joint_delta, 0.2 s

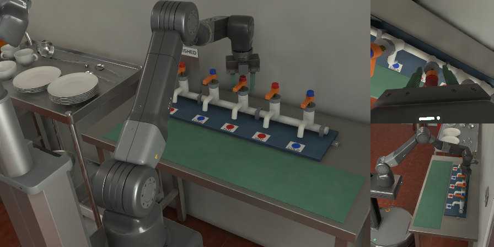R joints -11 58 48 0 75 -22, 733 58 111, 0 0 -100, 54 -84 0, 52. Torso joints 452. Base. Camera -482 -611 894, 66 51 -55, 56 -82 -9

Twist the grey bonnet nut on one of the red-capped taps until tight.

R500500499500501459481 B500500500
